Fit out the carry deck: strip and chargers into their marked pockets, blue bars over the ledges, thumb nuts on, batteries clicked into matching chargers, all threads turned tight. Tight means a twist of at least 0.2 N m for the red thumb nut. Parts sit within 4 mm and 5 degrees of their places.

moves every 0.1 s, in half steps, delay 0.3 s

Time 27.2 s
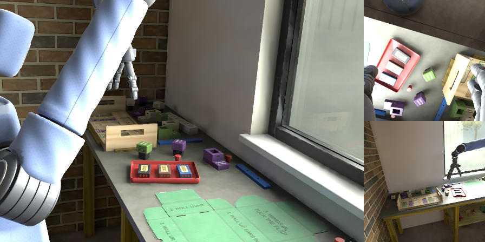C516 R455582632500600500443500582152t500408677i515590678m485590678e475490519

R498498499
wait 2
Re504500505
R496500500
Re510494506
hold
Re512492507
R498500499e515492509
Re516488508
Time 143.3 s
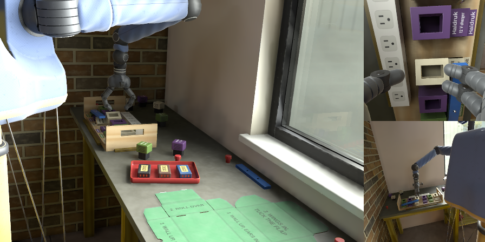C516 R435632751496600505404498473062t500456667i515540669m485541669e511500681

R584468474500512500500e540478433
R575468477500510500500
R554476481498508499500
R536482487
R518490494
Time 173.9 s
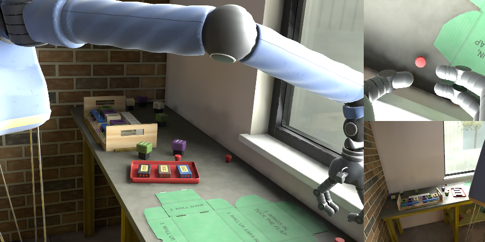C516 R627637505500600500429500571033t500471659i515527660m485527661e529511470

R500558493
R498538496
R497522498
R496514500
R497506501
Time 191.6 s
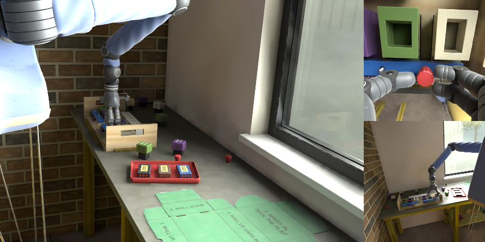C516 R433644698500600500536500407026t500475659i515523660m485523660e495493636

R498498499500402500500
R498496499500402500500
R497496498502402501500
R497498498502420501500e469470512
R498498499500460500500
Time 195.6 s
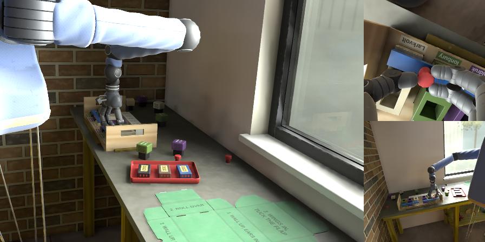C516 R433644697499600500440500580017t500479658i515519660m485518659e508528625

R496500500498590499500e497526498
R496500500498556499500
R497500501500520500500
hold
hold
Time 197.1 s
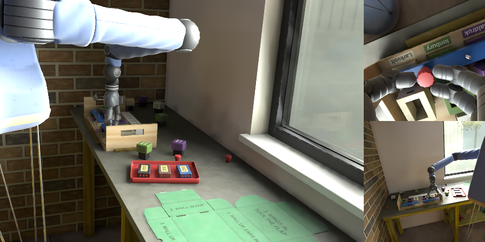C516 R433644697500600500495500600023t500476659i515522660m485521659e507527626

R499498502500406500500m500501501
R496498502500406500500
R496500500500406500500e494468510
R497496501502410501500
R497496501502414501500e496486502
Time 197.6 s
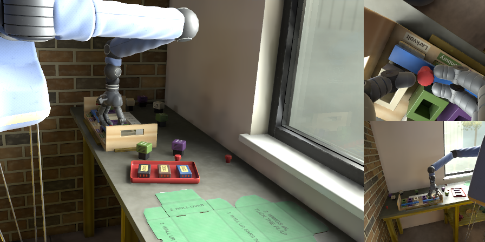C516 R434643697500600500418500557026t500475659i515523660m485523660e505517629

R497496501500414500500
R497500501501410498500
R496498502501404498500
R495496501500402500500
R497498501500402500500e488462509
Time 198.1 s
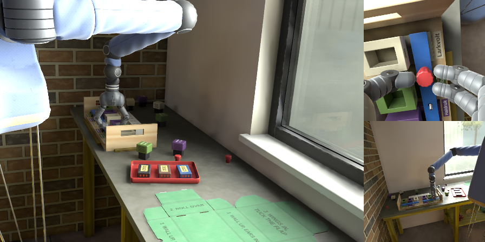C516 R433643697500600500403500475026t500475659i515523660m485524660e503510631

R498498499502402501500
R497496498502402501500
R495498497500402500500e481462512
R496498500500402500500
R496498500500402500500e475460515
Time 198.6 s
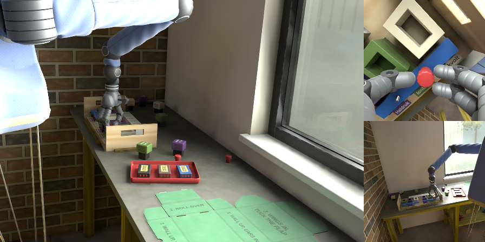C516 R433643698500600500463500407026t500475659i515523660m485524660e499500634

R496498500500402500500
R498496499502402501500
R498496499502402501500e475464511
R498498499502402501500
R497498498500402500500
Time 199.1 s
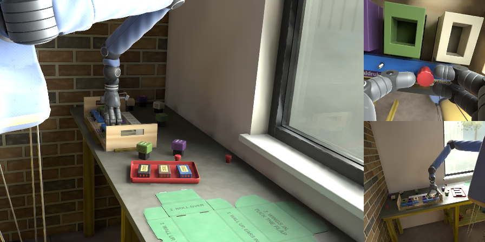C516 R433644698500600500554500416026t500475659i515523660m485524660e492489638

R498496499501402498500e462462517
R498498499500400500500
R497498501502402501500
R498498499502428501500e472478511
R497498498500468500500
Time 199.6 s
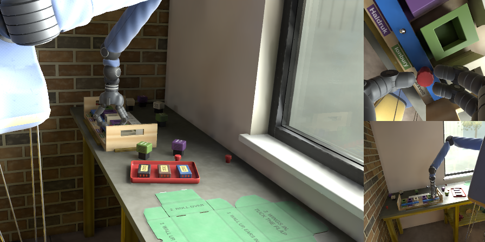C516 R433643697500600500600500495026t500475659i515523660m485524660e483477642

hold
hold
Rt500501500i500499500m500499500
R498498499500502500500t500505500i500495500m500495500e511514497
R498500499500504500500e520522494
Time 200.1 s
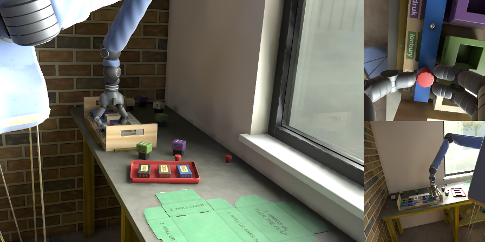C516 R433644697500600500589500545026t500475659i515523660m485524660e477471644

R498500499500508500500t500505500i500495500m500495500e526528492
R497500501500520500500t500501499i500500499m500499499e529532492
R497500501500552500500t500507496i500495497m500495497
R499500502498582499500t500512492i500490494m500491494
R499500502498594499500t500514492i500489494m500490494
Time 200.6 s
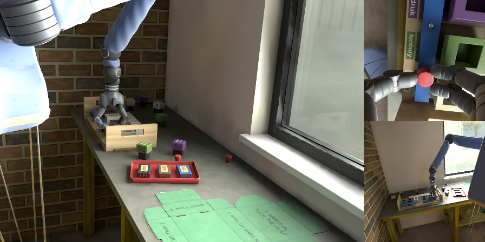C516 R433644697500600500591500542019t500478659i515519660m485519660e481474643

R499498502500598500500t500515493i500488495m500490496
R499498502500600500500t500514493e532546486
R499498502500598500500m500491496
R499498502500598500500t500512494i500489495m500492496
R499498502500598500500t500511494i500490495e527548486
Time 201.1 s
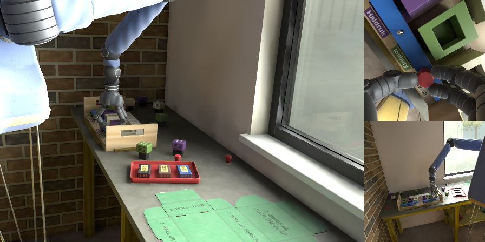C516 R433644697500600500598500480016t500479658i515519659m485517659e490485639

R499500502499598502500t500510495i500491496m500494497
R499500502500598500500i500492496e522542487
R500498500500598500500t500509495
R500498500500598500500t500509496
R500500500500598500500t500508496m500495497e521542485
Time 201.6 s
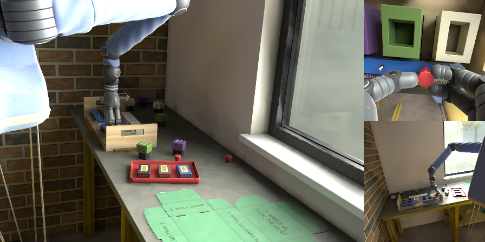C516 R433644698500600500532500405016t500479658i515519660m485517659e497497635

R500498500500598500500
R498498499500598500500
R498500499501594498500e512526491
R499500497501588498500
R498500499500586500500
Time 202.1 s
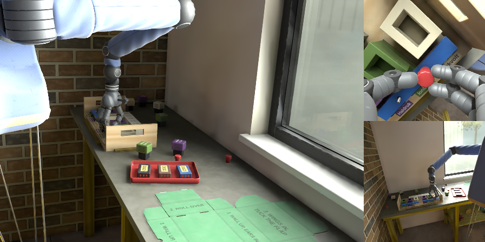C516 R433644698500600500450500413016t500479658i515519660m485518659e502508632

R498498499500590500500e509526494
R499498497500594500500
R497498498500594500500t500509496i500491496m500493497
R497500498498594499500e503534495
R497498498498594499500
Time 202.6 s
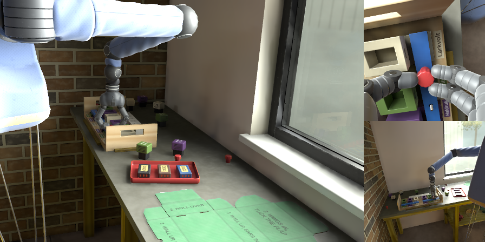C516 R433644698500600500400500493017t500479658i515519660m485518659e505515629

R497500498499594497500
R497500498499594497500e505530491
R497500498500594500500
R496500500500594500500
R496500500498594499500e500526496
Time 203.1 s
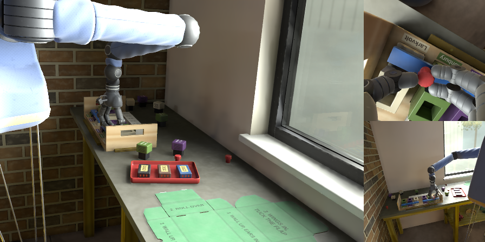C516 R433644697500600500433500574016t500480658i515519660m485518659e507524627

R496500500498594499500
R496500500498568499500
R497498501498530499500
hold
hold
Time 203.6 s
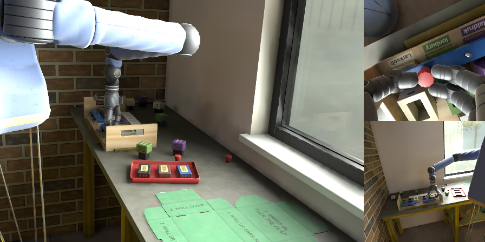C516 R433644697500600500508500600016t500480658i515519660m485518659e508532625

R497496501499498502500t500506497i500494497m500496498e503488499
R497494501499496502500t500502499i500498499m500499499e500478504
R497494501500490500500t500499500i500501500m500501500e498470508
R497494501500480500500t500498500i500502500m500502500e498468508
R497494501500450500500t500497500i500504500m500504500
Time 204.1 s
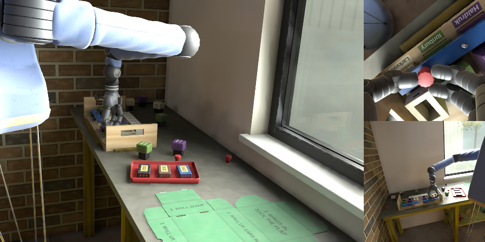C516 R433644697500600500530500595016t500479658i515519660m485517659e508532625

R497494501500420500500e494472510
R497498501500406500500t500498500
R499498502500404500500m500502500e496470507
R499498502500406500500
R497496501500406500500
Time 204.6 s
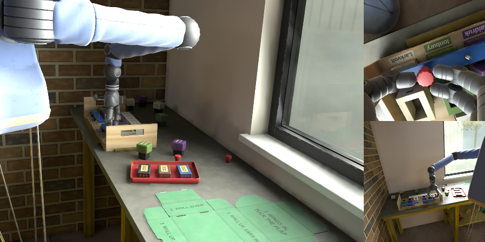C516 R433643697500600500493500600023t500476659i515523660m485521659e507524627

R497496501500406500500m500501501e491464511
R497498501502404501500
R497498501502404501500
R497498501500408500500
R496496502501414498500
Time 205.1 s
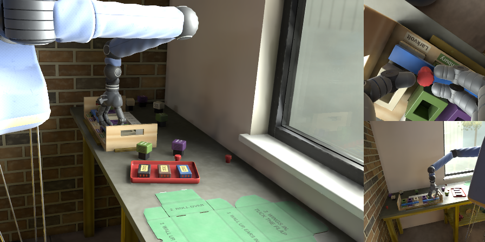C516 R433643697500600499417500555026t500475659i515523660m485523660e505515630

R497498501501414498500
R497498501500408500500
R497498501500404500500
R496498500502402501500
R496498500502402501500e484464511
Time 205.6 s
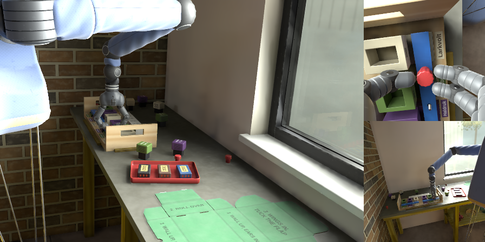C516 R433643698500600500402500480026t500475659i515523660m485523660e502507632

R496496500500402500500
R496496500500402500500
R496498500500402500500e479460511
R498498499502402501500
R497498498502402501500
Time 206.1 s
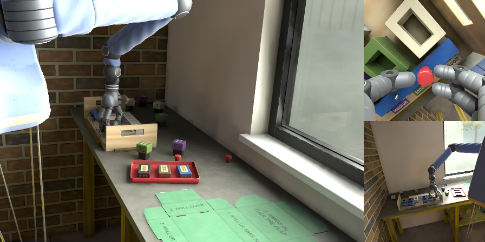C516 R433643698500600500467500406026t500475659i515523660m485523660e497497635

R498498499501400498500e469462516
R497498498501402498500
R496496500500402500500e468460514
R498498499500402500500
R498498499500402500500
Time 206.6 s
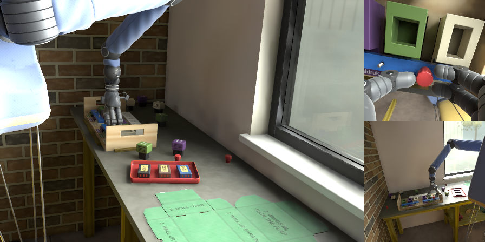C516 R433644698500600500557500418026t500475659i515523660m485523660e490485639

R498498499500402500500e463464515
R499498497502400501500
R498496499502400501500
R497498498500432500500
hold
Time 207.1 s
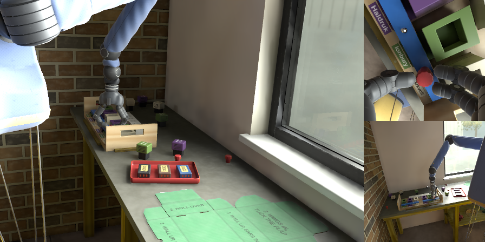C516 R433644697500600500600500499026t500475659i515523660m485523660e480474643

R498498499500496500500
hold
hold
R497500501500502500500t500503500i500497500m500497500
R497502501500504500500t500505500i500495500m500495500e515520498
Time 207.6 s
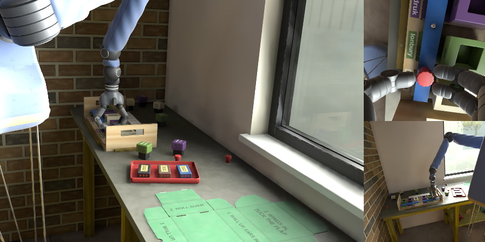C516 R433643697500600500588500547026t500475659i515523660m485523660e474469645

R496502500500508500500t500505500i500495500m500495500e525526494
R498500499500520500500t500501499i500499499m500499499e531532491
R499498502500552500500t500505497i500496497m500496497
R499500502498582499500t500511493i500491495m500491495
R497498501498596499500t500516491i500488494m500488494
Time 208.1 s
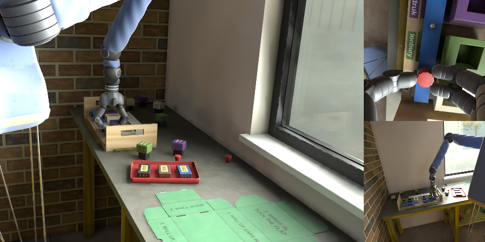C516 R433644697500600500590500544019t500478659i515520660m485519660e477472644

R497498501500598500500t500515492m500490495
R497498501500598500500t500516492i500487494m500489495e531542488
R499498502500598500500t500515493i500488495
R499498502500598500500t500514493m500490496
R499498502499598502500t500512493i500489495m500491496
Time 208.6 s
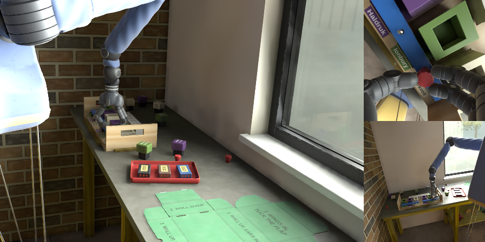C516 R433644697500600500598500482016t500479658i515519659m485517659e488482640

R499498502499600502500t500511494i500490495m500492496e527546486
R500498500500600500500t500510495i500491496
R500498500500598500500m500493497
R500500500500598500500t500509495
R500500500500598500500t500509496i500492496e520542486
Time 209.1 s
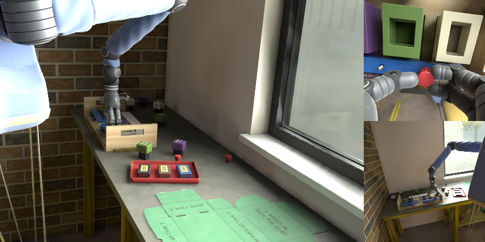C516 R433644698500600500534500406016t500479658i515519660m485517659e495493637

R500500500500598500500m500494497
R498500499501598498500t500508496
R499500497501594498500e517538487
R499500497500588500500
R498500499500584500500
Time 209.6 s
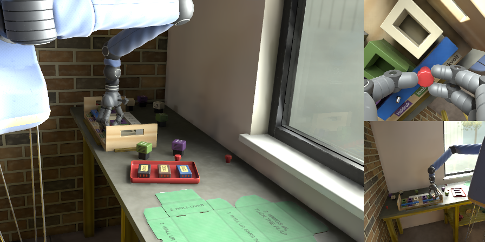C516 R433644698500600499443499418016t500479658i515519660m485517659e501505633

R498498499500588500500
R497498498500594500500
R497500498499598497500e502510497
R497500498499598497500
R497498498498598499500
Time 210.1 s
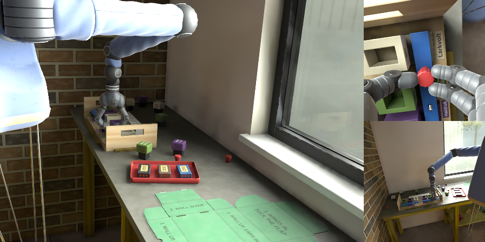C516 R433644698499600500401499490017t500479658i515519660m485518659e505515629

R497498498500596500500t500509496i500491496m500493497e509532489
R497500498500594500500
R497498498498594499500
R496498500498594499500e500530496
R496500500498594499500
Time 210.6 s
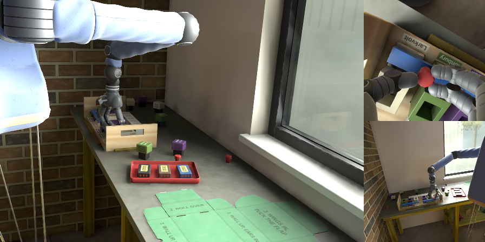C516 R433644697500600500427500568017t500479658i515519660m485518659e507522627

R496500500498592499500
R496500500500564500500
R496500500500526500500
hold
hold
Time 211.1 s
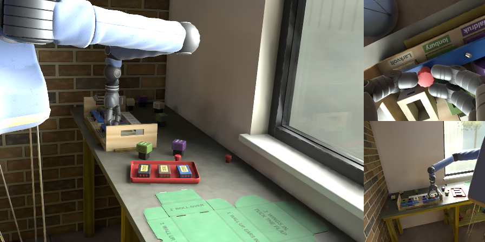C516 R433644697500600500517500599016t500479658i515519660m485518659e508531625

R497496501t500506497i500494497m500495498e496482507
R497492501498496499500t500501500i500499500m500499500e498468508
R497492501500490500500t500499500i500501500m500501500e498468508
R497492501500480500500t500498500i500503500m500503500e499468506
R497494501500450500500t500497499i500504499m500504499e494470510
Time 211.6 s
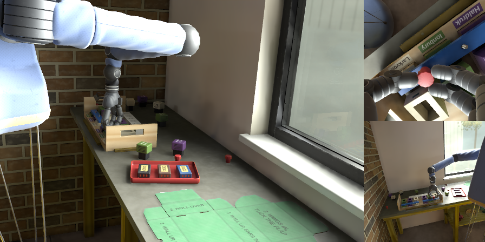C516 R433644697500600500528500596016t500479658i515519660m485518659e508530625

R497498501500420500500
R499498502500406500500i500501500m500502500e496470507
R499498502500404500500t500499500m500502500
R497496501500406500500i500500501m500502501
R497496501500406500500e491462511
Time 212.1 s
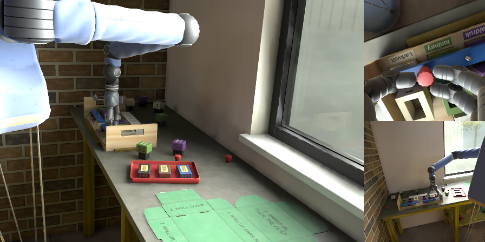C516 R433644697500600500491500600023t500476658i515523659m485521659e507522627

R497498501500406500500
R497498501500412500500
R498500499500416500500e500496500
R499496502500412500500
R497498501500408500500e489470510
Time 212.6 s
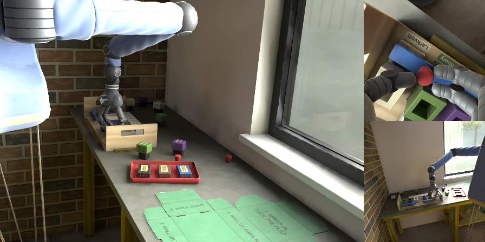C516 R433643697500600500421500561026t500475658i515523660m485523660e504512630

R496496502502404501500
R495498501502402501500
R496498500501400498500e484462511
R497498501501400498500
R496498500500400500500e481460512
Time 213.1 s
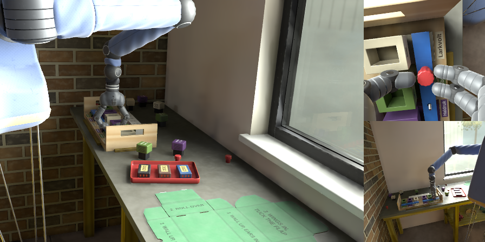C516 R434643698500600500405500470026t500475658i515523660m485523660e502505632

R496496500500400500500
R496496500500402500500
R497498498502402501500e477462512
R497498498502400501500
R497496501500400500500
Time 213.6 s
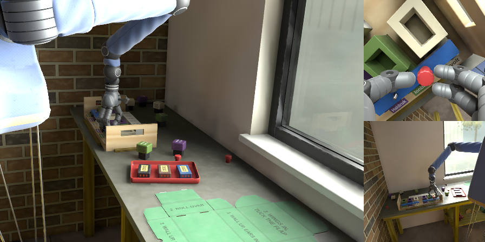C516 R433643698500600500470500405026t500475658i515523660m485523660e496494636

R496498500500400500500e466464517
R498498499502400501500
R498498499502402501500
R499498497500402500500e463464515
R497496498500400500500
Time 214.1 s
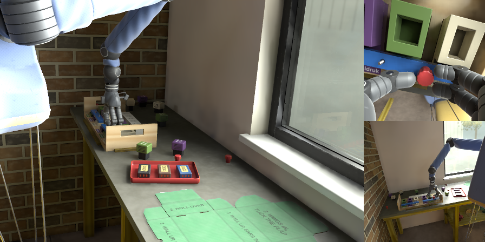C516 R433644698500600500561500421026t500475658i515523660m485523660e487482640

R496496500502400501500
R497498498502400501500e457468516
R499498497500400500500
R498498499501404498500
R500498500500436500500
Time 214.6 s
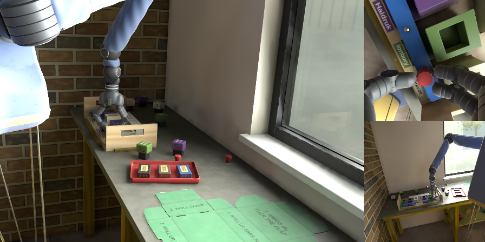C516 R433643697500600500600500505026t500475658i515523660m485523660e477471644

R498498499500476500500
hold
hold
R497500501t500503501i500497500m500498501
R497502501500504500500t500505501i500495500m500495501e521520496
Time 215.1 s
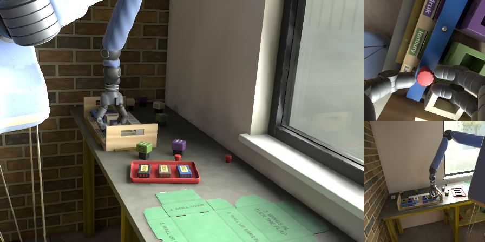C516 R433643697500600500575500566026t500475658i515523660m485523660e467465647

R497502501500508500500i500495500m500495500e533528492
R498500499500518500500t500499500i500495500m500494500e534528490
R497498501500552500500i500495500m500494500
R497500501500584500500t500499499i500499499m500499499
R497500501498596499500t500507496i500496497m500496497
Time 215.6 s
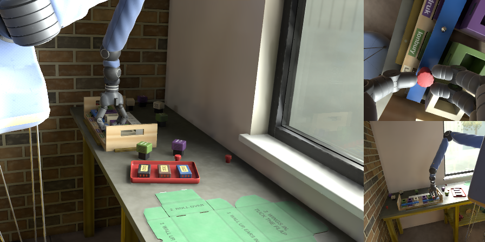C516 R433644697500600500577500564019t500478659i515519660m485520661e471467646

R496498500498598499500t500514493i500492495m500492495
R496498500500600500500t500519490i500487493m500487493e538546488
R496498500500600500500
R497498501500598500500i500485493m500485493
R497498501500598500500m500485492
